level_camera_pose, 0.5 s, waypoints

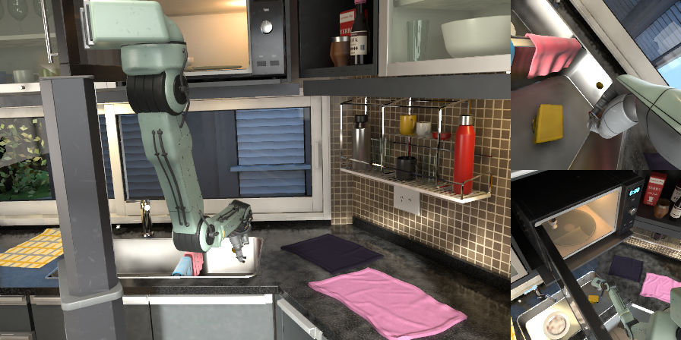R -91 667 1594, 11 99 9, -18 -7 98, 2, tips 20 42 148, 21 71 150, 8 54 78, -14 51 69. Camera 1556, -1 20 98, 100 4 0
R477667648511599509482493598002t500500500i500500500m500500500r500500500

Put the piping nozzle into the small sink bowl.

R479688657525597507483498598000t501506498i501495499m500499501
